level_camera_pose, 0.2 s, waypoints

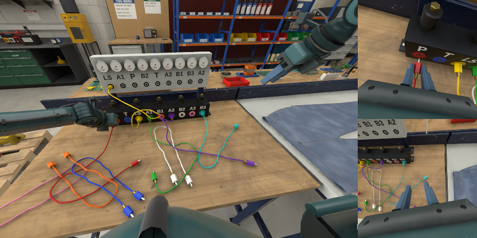R 305 150 394, -20 85 49, 92 -1 39, 32. L -331 400 449, -8 77 63, 99 -1 14, 18. Base. Camera 450, 0 63 77, 100 0 0
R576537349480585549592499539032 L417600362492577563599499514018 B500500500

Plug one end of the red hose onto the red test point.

L417601363492577563599499514000
